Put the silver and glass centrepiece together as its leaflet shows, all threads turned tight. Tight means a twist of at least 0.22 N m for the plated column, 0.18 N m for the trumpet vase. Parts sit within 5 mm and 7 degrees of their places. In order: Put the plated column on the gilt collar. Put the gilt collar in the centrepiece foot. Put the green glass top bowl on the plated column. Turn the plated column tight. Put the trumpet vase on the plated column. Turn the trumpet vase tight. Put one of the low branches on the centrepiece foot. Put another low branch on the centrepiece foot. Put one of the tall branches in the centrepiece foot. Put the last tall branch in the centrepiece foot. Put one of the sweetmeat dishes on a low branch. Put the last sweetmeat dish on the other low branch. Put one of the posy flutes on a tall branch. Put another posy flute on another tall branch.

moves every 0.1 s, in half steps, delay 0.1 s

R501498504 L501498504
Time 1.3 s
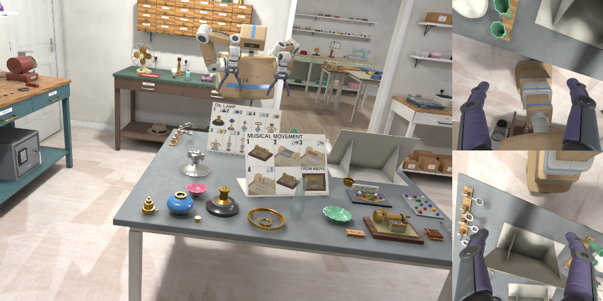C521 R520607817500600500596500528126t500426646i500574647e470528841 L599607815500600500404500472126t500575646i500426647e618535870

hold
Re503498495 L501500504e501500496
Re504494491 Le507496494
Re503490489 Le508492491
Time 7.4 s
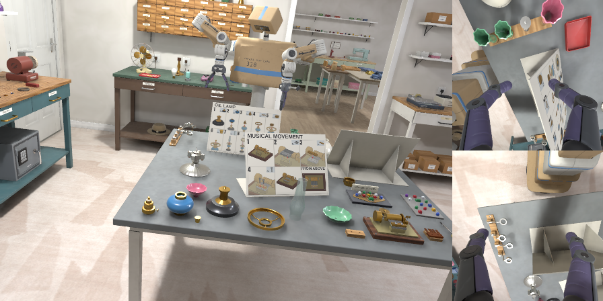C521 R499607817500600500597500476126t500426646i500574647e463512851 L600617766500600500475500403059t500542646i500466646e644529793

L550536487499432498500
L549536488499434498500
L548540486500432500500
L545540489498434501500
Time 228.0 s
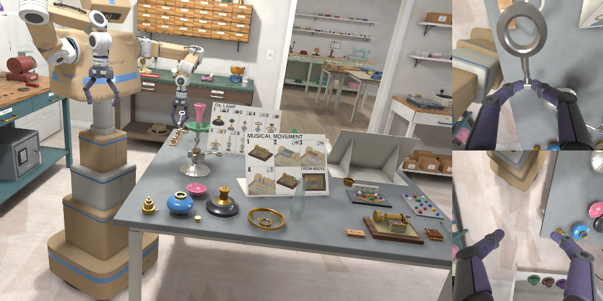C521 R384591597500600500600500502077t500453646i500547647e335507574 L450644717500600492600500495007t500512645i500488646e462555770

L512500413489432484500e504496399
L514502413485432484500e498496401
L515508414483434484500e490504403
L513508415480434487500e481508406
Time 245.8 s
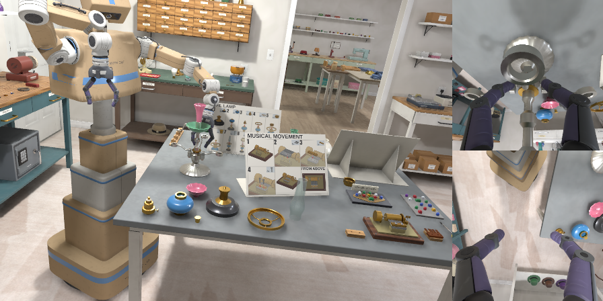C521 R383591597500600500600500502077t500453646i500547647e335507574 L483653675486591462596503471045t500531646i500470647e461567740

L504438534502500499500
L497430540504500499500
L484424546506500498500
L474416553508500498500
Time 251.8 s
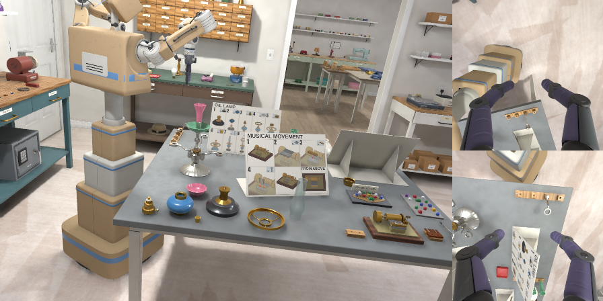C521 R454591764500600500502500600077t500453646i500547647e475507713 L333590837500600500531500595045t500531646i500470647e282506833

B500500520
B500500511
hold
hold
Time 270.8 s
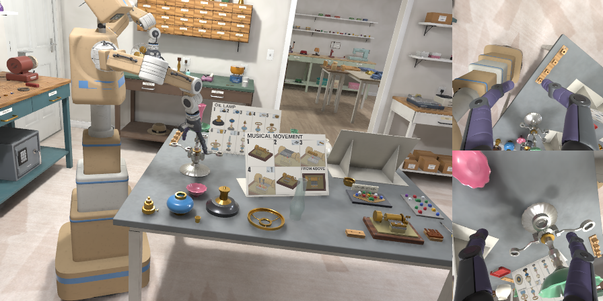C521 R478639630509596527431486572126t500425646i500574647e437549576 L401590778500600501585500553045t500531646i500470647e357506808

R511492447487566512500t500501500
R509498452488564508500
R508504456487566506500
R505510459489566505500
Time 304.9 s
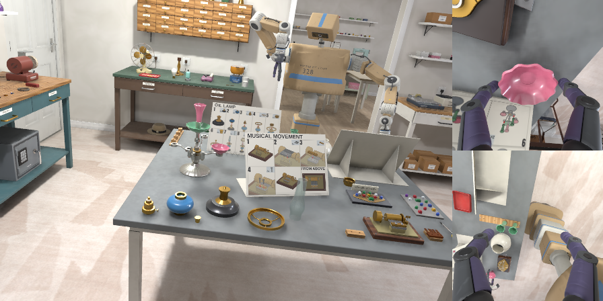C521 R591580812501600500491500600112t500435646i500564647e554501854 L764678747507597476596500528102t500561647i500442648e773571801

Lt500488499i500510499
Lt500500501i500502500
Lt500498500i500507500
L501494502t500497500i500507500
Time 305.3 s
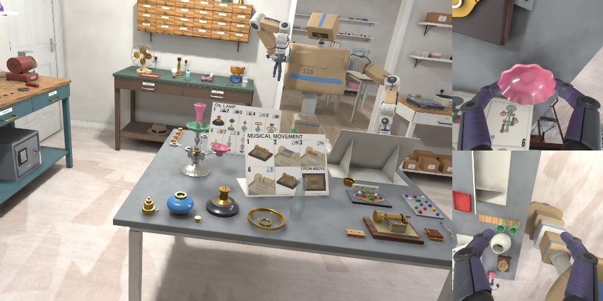C521 R591580812500600500491500600112t500435646i500564647e554501854 L764678747507597476596500528081t500549646i500452646e773571801

L501486502t500493500i500510500e499488496
L499478502t500492500i500511500
L499474502t500492500
L499472502
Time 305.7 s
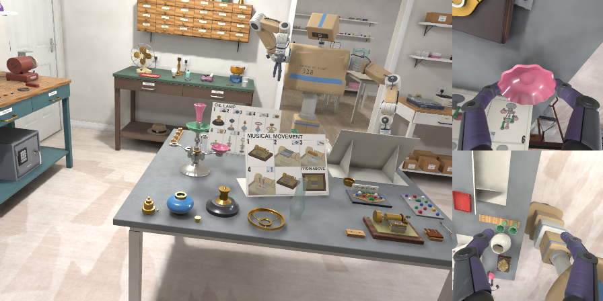C521 R591580812500600500491500600112t500435646i500564647e555501854 L764676747507597475596500528078t500549646i500454647e774569801

hold
hold
hold
L499496502
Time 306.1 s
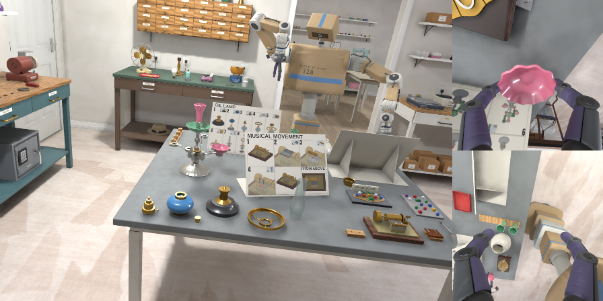C521 R591580813500600500491500600112t500435646i500564647e555501854 L764673747507597475596500528078t500548646i500454647e775567801

R501502502500502500500t500506500i500494500 L499492504
R510518493500510500500t500512500i500488500 L494470508
R524538481500518500500i500489500 L486444515
R535558469500530500500t500507500i500489500 L472420525
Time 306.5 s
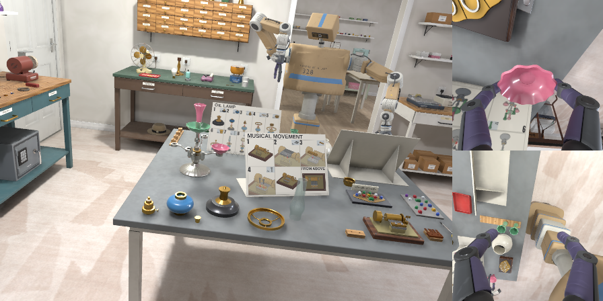C521 R593583811500600500496500600096t500444646i500556647e555501853 L763670748507597475596500528078t500548646i500454647e776565801

R541572461500536500500t500504500i500495500 L463408536
R546578457498540501500t500504500i500495500 L455398540e519442507
R546580457498540499500t500501500i500499500 L454398541e509442502
R546580459498540499500t500499500i500492500 L452398541e500444500
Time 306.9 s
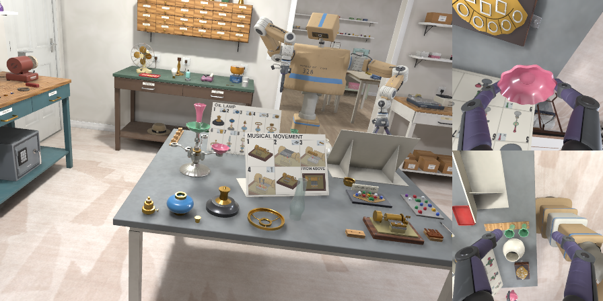C521 R602598802500600501521499598082t500450646i500548647e561507838 L755651754507596475596500528078t500548646i500454647e782555804

R545580460498540499500t500502500i500498500 L454402543e498450501
R546578457498540499500t500500499 L454398543e491444498
R545580455498540499500t500505500i500495500 L454398543e484438496
R544580458498540501500t500503500i500501500 L455400540e472420496
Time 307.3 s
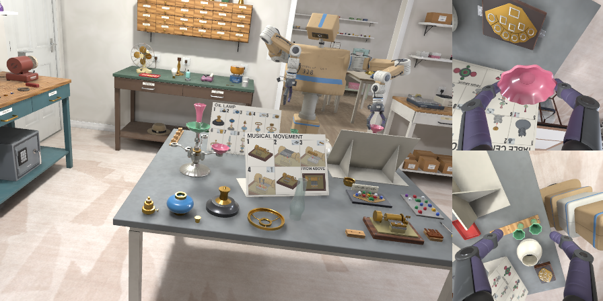C521 R612615793500600501548499588078t500451646i500545647e571518824 L746631763507596474596501528077t500548646i500454647e783543805

R546580457498540501500t500503500i500496500 L454398541e463402502
R544578458498540499500t500501500i500503500 L454400543e461402509
R544578458498540499500 L453398545e459402518
R546578457498540501500t500499500 L452398543e459410524
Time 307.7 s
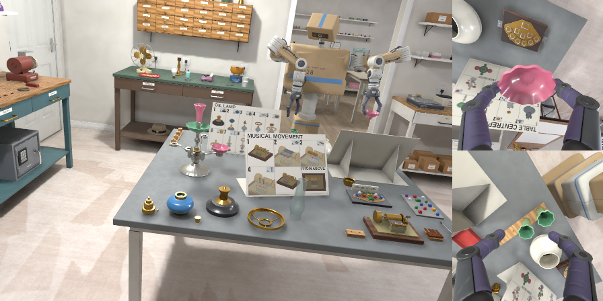C521 R621632784500600501571499570074t500454646i500544647e583532814 L737610770507596475596501528077t500548646i500454647e778525806

R544578458498538501500 L454402543e460412533
R531566470496526501500 L463418536e465432531
R513548486496514499500 L472442525502500499500
R503536497 L482466516
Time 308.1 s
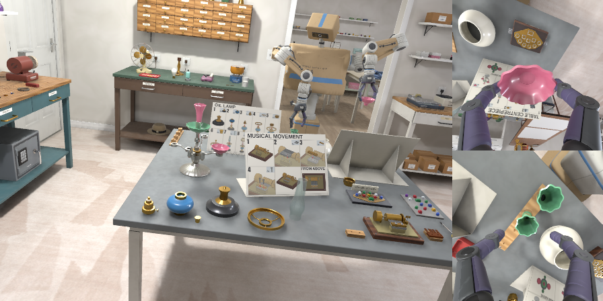C521 R629648777500600501585500553076t500453646i500546647e597546810 L728593777507596475596500528077t500548646i500454647e771508813

R500522500
R498510501
hold
L499496504
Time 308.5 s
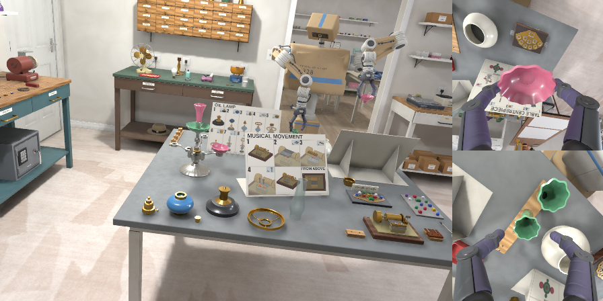C521 R630652776500600500586499552076t500453646i500546647e598551810 L727590778507597475596500528077t500548646i500454647e769505814

hold
hold
hold
R497498503 L497496503
R495498504
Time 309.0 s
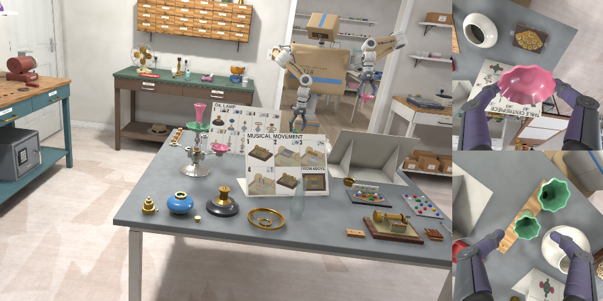C521 R630652776500600500586500552076t500453646i500546647e598551810 L727590778507597475596500528077t500548646i500454647e769505814

L497496503
hold
hold
R499520504
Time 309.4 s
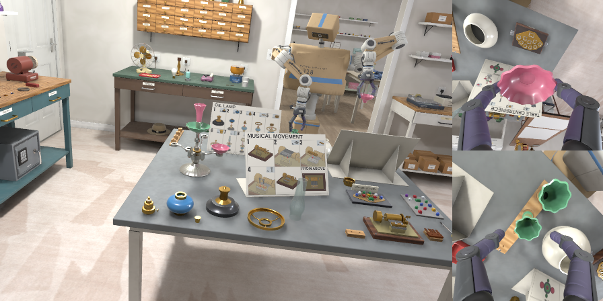C521 R629652776500600500586500552076t500453646i500546647e598551810 L727590778507597475596500528077t500548646i500454647e769505814

R499544504
R499554502
R497550503
R499540502e514544504
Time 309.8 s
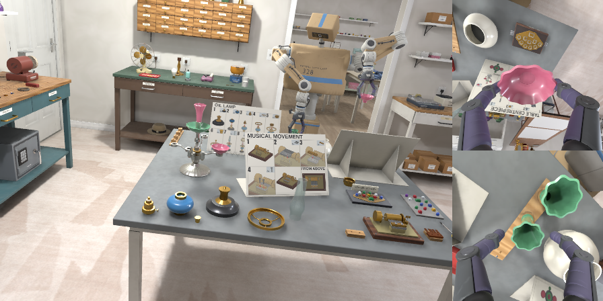C521 R629661776500600501586499552076t500453646i500546647e600557810 L727590778507597476596500528077t500548646i500454647e769505814

R497528503e509536504
R497514505e505524503
hold
hold
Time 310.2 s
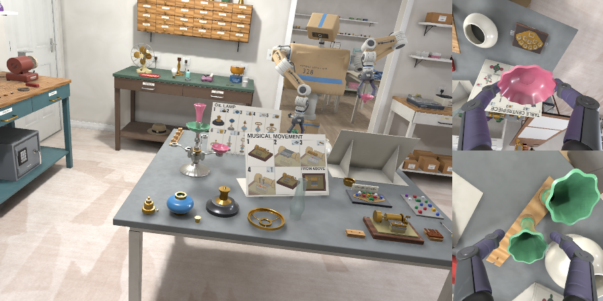C521 R629667776500600500586499552076t500453646i500546647e601564811 L727590778507597475596500528077t500548646i500454647e769505814

hold
Rt500506500i500494500
Rt500512500i500488500
Rt500512500i500488500
Rt500512500i500488500
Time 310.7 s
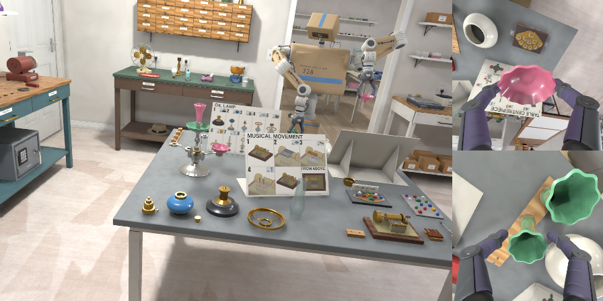C521 R629667776500600500586500552060t500462646i500538647e601564811 L727590778507597476596500528077t500548646i500454647e769505814

Rt500512500i500488500
Rt500512500i500488500
Rt500512500i500487500
R499498502t500502499i500497499
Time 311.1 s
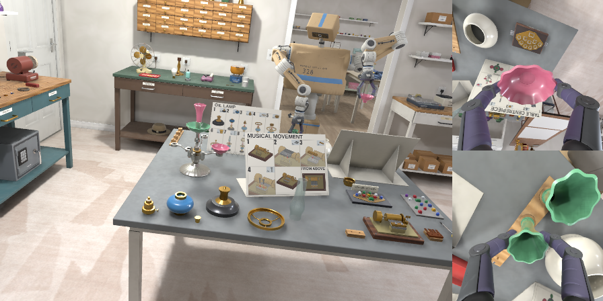C521 R629667776500600500586500552031t500477646i500524647e601564811 L727590778507597475596500528077t500548646i500454647e769505814

Rt500506498i500490497
Rt500512495i500481492
R499496502t500516494i500477491
R499488502
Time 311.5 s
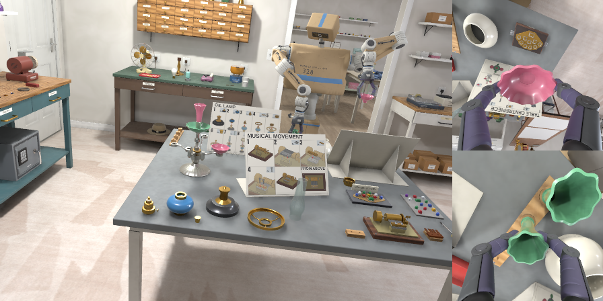C521 R629667776500600500586500552024t500479645i500520646e601564811 L727590778507597476596500528077t500548646i500454647e769505814

R497478503t500516494i500478491
R497474503
R499474504
R499474504
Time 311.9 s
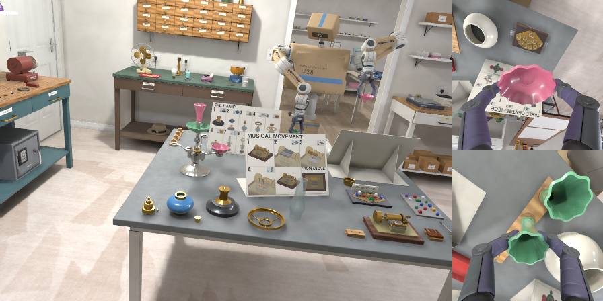C521 R629663776500600500586500552023t500480645i500520646e600562810 L727590778507597475596500528077t500548646i500454647e769505814

R499476502
R499484502
hold
hold
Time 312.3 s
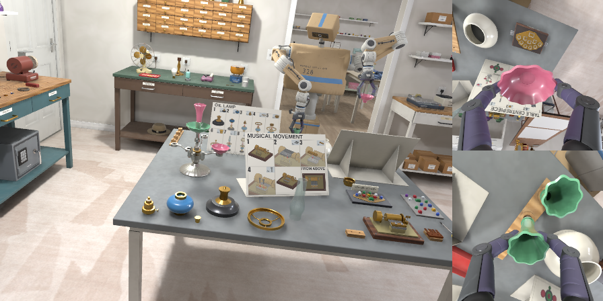C521 R629660776500600500586500552023t500480645i500520646e599559810 L727590778507597475596500528077t500548646i500454647e769505814

hold
R493472504
R485446504501500502500
R471426508
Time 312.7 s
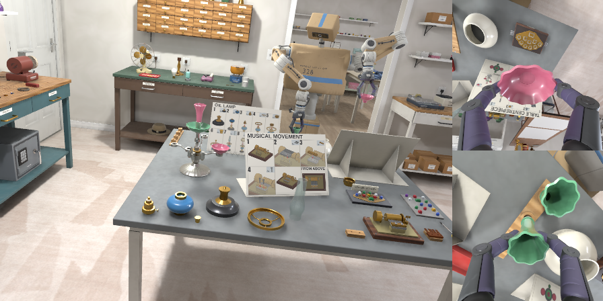C521 R628656776500600500586500552023t500480645i500520646e598557810 L727590778507597476596500528077t500548646i500454647e769505814

R461416516
R454408522
R454408528e440432517
R456412536e444434523
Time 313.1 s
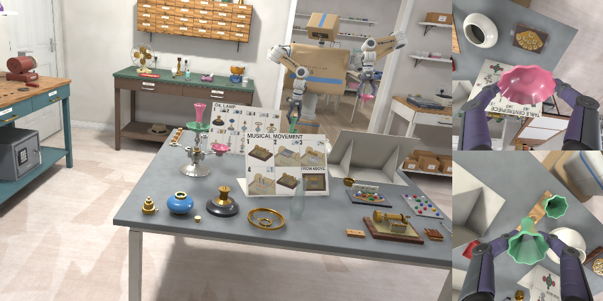C521 R621639779500600500586501552023t500480645i500520646e587545811 L727590778507597476596500528077t500548646i500454647e769505814

R458412541e444436529
R459412545
R458416548
R458416548e457434544
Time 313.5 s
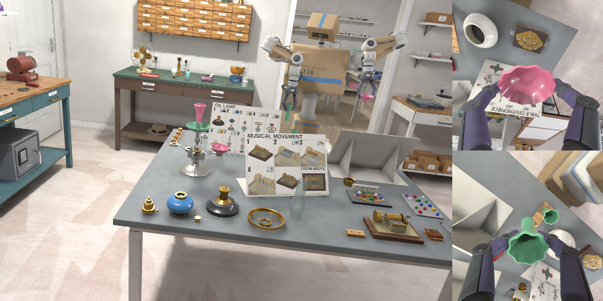C521 R612621787500600499586501552023t500480645i500520646e574532817 L727590778507597476596500528077t500548646i500454647e769505814

R459418552e460434549
R461418553e462434557
R462418555e466436562
R460418555e467442566
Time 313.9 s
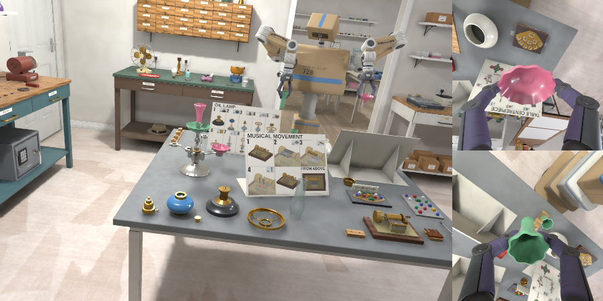C521 R603605797500600499586501552023t500480645i500520646e564518828 L727590779507597476596500528077t500548646i500454647e769505814

R460418555e471442573
R459420552e476450574 L499498502
R460422549e480456573
R467434543e488462566
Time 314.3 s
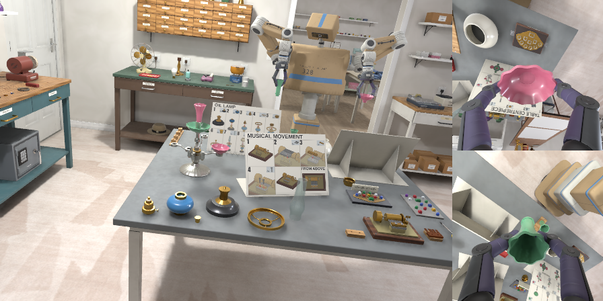C521 R595588808500600499586501552023t500480645i500520646e557506843 L727590779507597476596500528077t500548646i500454647e769505814

R476450532e495472547
R489472518e500486521
hold
hold
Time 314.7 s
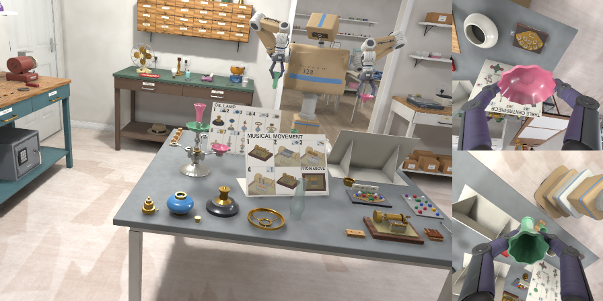C521 R590580813500600500586500552023t500480645i500520646e554501854 L727590779507597475596500528077t500548646i500454647e769505814

hold
hold
hold
hold
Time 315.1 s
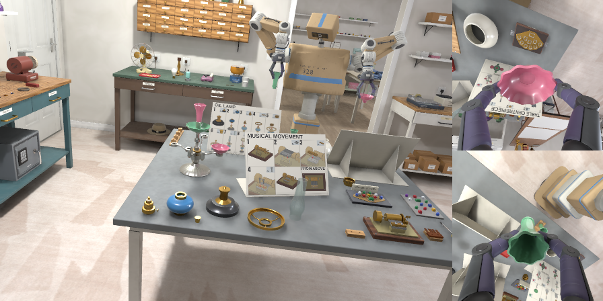C521 R590580813500600500586500552023t500480645i500520646e555501854 L727590778507597475596500528077t500548646i500454647e769505814

R503498503
hold
hold
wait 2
B500497500
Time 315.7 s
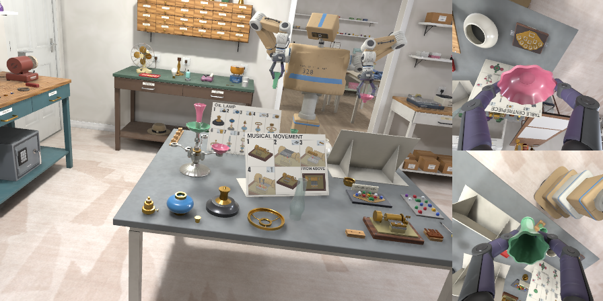C521 R591580813500600500586500552023t500480645i500520646e555501854 L727590778507597475596500528077t500548646i500454647e769505814

B500494499
B499491499
B499487499
B499484498
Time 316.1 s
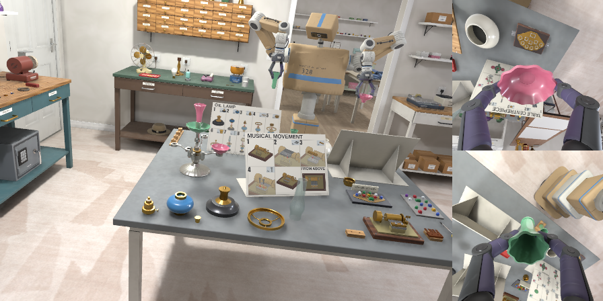C521 R589580813499600501586500552023t500480645i500520646e553501854 L725590779507597476596500528077t500548646i500454647e767505814

B499481498
B498478498
B498474497
B498472496
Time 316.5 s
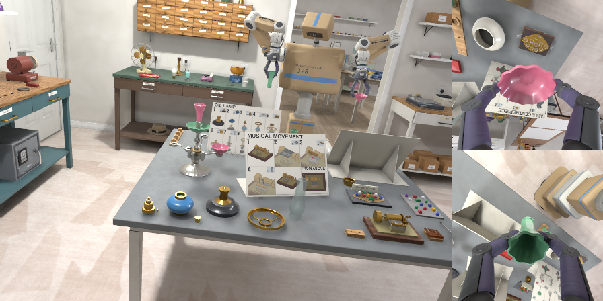C521 R581580815499600500586500551023t500480645i500520646e545501857 L716590780507597475596500527077t500548646i500454647e759505815

B498468496
B498465496
B497463496
B497460496
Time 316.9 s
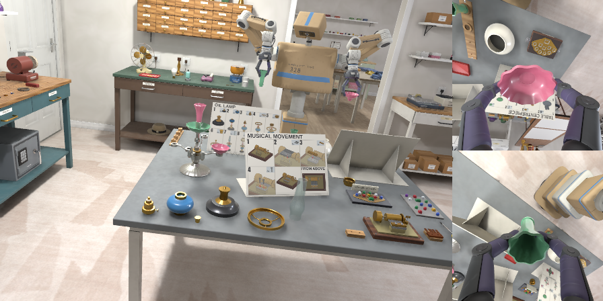C521 R567580819499600500587500550023t500480645i500520646e532501861 L702590782507597475597500526077t500548646i500454647e745505817

B497457496
B497454495
B496452495
B496448494
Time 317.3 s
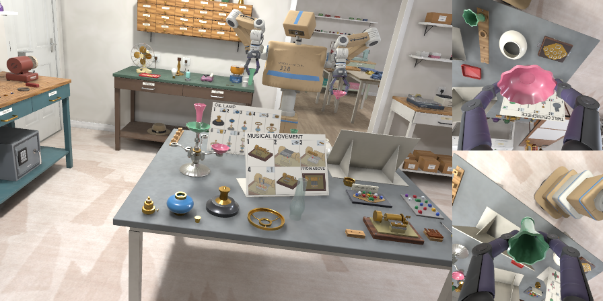C521 R549580825500600500587500549023t500480645i500520646e514501867 L684590786506597475597500525077t500548646i500454647e727505820

B496447494
B496444494
B496442494
B496440493
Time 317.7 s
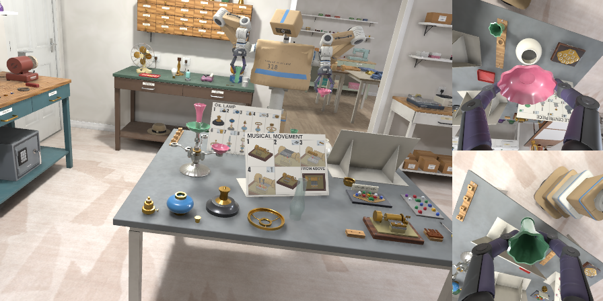C521 R527580832499600500588500548023t500480645i500520646e492501874 L661590791506597475597500523077t500548646i500454647e704505824

B495437493
B495436493
B495435493
B495434492
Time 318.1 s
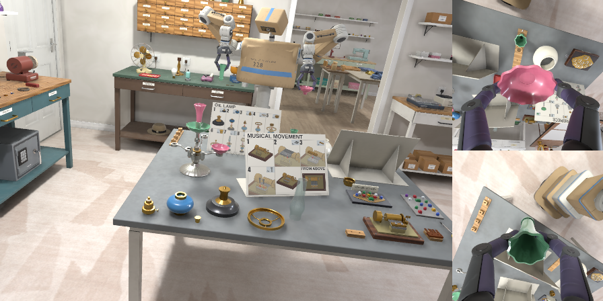C521 R500580840499600501589500546023t500480645i500520646e467501883 L633590797506597475598500521077t500548646i500454647e678505829

B495431492
B495430492
B495429493
B495429493
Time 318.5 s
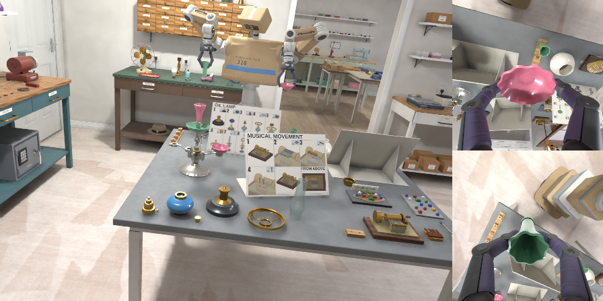C521 R471580850500600501590500544023t500480645i500520646e439501894 L604590804505597475598500519077t500548646i500454647e649505835

B495428492
B494425491
B494425492
B494425492
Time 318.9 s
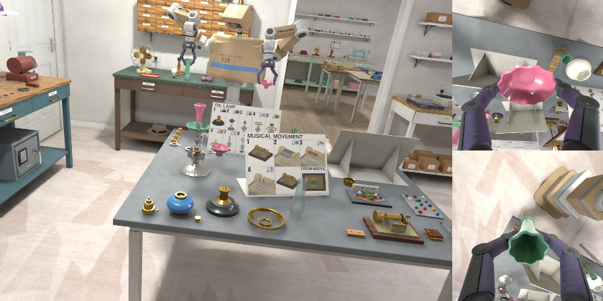C521 R441580862499600501591500542023t500480645i500520646e410501906 L572590812504597475599500517077t500548646i500454647e618505842

B494425492
B494425492
B495425491
B495426491
